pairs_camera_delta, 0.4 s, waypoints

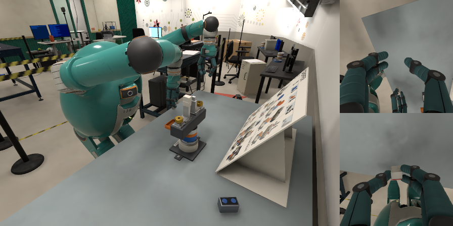R 21 -48 827, 2 87 50, -37 47 -80, 15, tips 0 -16 146, 12 16 147, -12 16 146. L 201 -219 918, 2 87 49, 60 38 -70, 32, tips 0 25 146, 12 -24 146, -12 -25 146. Base. Camera 433, -2 -87 -50

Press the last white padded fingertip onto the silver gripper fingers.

R: position x=-15 y=-19 z=-105 rotation rx=-0.8 ry=-20.2 rz=-11.5 grip=-14 thumb thumb_x=+0 thumb_y=+17 thumb_z=-7 index index_x=+0 index_y=-14 index_z=-5 middle middle_x=+0 middle_y=-12 middle_z=-5 | L: position x=+0 y=+0 z=-1 grip=+1 thumb thumb_x=+0 thumb_y=+0 thumb_z=+0 index index_x=+0 index_y=+0 index_z=+0 middle middle_x=+0 middle_y=-1 middle_z=+0 | base forward=+0 left=+0 turn_left=+0.0
